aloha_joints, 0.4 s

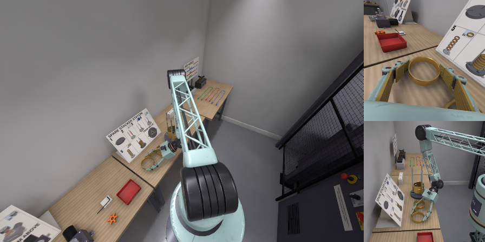R joints 48 82 126 98 60 -33, 529 -117 26, 55 67 -50, 78 -63 0, 108. Torso joints 354. Camera 24 141 987, 39 -60 -70, -84 -54 0
[0.831, 1.428, 2.206, 1.711, 1.048, -0.571, 0.61, 0.354]

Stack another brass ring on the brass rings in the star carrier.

[0.849, 1.354, 2.255, 1.681, 1.037, -0.544, 0.55, 0.354]
